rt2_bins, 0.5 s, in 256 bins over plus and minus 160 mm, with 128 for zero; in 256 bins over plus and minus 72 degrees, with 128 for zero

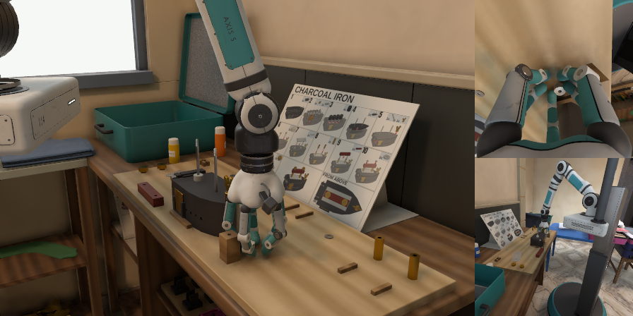R 508 -4 34, 0 0 -100, -64 77 0, 31, tips 0 -22 145, 20 -7 145, 17 17 147, -17 17 146, -20 -7 145. Base. Camera 398 -746 428, 10 95 -29, 99 -10 -1

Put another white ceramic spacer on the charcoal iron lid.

0 143 117 128 128 128 128 217 128 128 128 128 128 128 125 130 127 132 130 128 128 128 128 128 128 128
